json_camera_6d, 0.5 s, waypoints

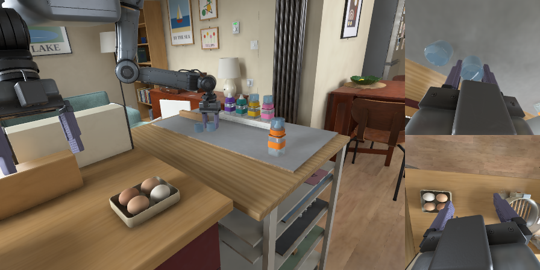R -263 34 391, 30 95 10, -55 26 -79, 94. L 43 -47 1154, 7 93 37, 92 8 -39, 48. Base. Camera 436, -7 -93 -37
{"right": {"position": [-0.263, 0.034, 0.391], "rotation": [0.780, -0.177, -0.601, -0.552, 0.259, -0.793], "gripper": 0.094}, "left": {"position": [0.043, -0.047, 1.154], "rotation": [0.389, -0.369, 0.844, 0.919, 0.083, -0.386], "gripper": 0.048}, "base": [0.000, 0.000, 0.000]}

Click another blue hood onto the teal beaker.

{"right": {"position": [-0.262, 0.034, 0.391], "rotation": [0.779, -0.178, -0.601, -0.552, 0.260, -0.793], "gripper": 0.094}, "left": {"position": [0.154, -0.200, 1.217], "rotation": [0.085, -0.372, 0.924, 0.994, -0.037, -0.106], "gripper": 0.038}, "base": [0.000, 0.000, 0.000]}
